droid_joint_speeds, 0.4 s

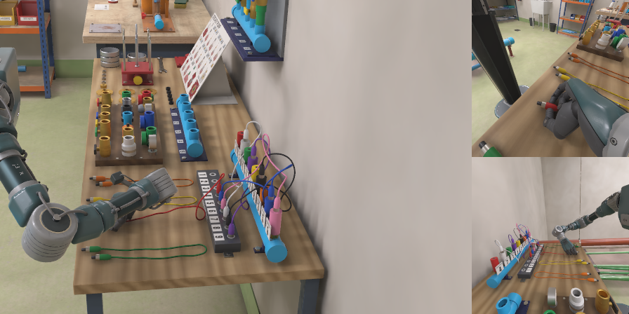R joints 41 50 -57 103 106 -91 -48, 333 -131 0, -50 -11 -86, -21 98 -1, 1, tips 17 35 106, 18 58 108, 7 43 66, -10 40 58, -21 40 53. Torso joints 646. Base. Camera 369 -1564 915, 18 88 -44, 98 -18 5

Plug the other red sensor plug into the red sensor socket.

[0.25, -0.02, 0.16, 0.23, -0.01, 0.00, 0.23, 1.00, 0.000, 0.002, -0.005, 0.000, -0.002, -0.005, 0.000, 0.003, -0.004, 0.001, 0.004, -0.002, -0.001, 0.002, -0.002, 0.000, 0.000, 0.000, 0.000]
